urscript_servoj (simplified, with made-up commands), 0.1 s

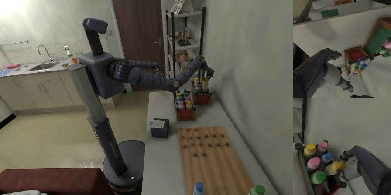R joints 55 29 -21 57 26 -71 15, 727 -402 1001, 0 0 -100, 97 -25 0, 20, tips 15 29 124, 25 62 126, 6 64 125, -10 43 56, -22 42 51. L joints 67 10 -85 46 -46 67 -89, 575 -94 972, -28 -96 7, 9 5 99, 96, tips 15 12 123, 21 -106 124, 4 -106 125, -13 -107 122, -28 -104 102. Torso joints 773. Base. Camera -310 -907 1572, 51 67 -54, 73 -67 -13
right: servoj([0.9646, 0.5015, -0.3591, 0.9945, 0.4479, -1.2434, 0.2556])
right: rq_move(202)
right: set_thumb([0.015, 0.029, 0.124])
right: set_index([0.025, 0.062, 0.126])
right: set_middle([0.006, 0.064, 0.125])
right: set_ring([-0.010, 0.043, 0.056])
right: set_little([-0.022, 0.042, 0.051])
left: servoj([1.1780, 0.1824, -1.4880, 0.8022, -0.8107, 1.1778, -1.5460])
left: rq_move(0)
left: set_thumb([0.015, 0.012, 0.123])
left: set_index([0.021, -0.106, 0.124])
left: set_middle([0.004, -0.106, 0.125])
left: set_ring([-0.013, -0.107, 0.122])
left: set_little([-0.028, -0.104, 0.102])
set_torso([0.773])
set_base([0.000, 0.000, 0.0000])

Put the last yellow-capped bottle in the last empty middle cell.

right: servoj([0.9216, 0.4884, -0.3582, 0.9611, 0.4373, -1.1720, 0.2557])
right: rq_move(242)
right: set_thumb([0.017, 0.047, 0.119])
right: set_index([0.022, 0.052, 0.122])
right: set_middle([0.006, 0.056, 0.122])
right: set_ring([-0.011, 0.043, 0.056])
right: set_little([-0.021, 0.041, 0.051])
left: servoj([1.1779, 0.1839, -1.4879, 0.8044, -0.8107, 1.1772, -1.5458])
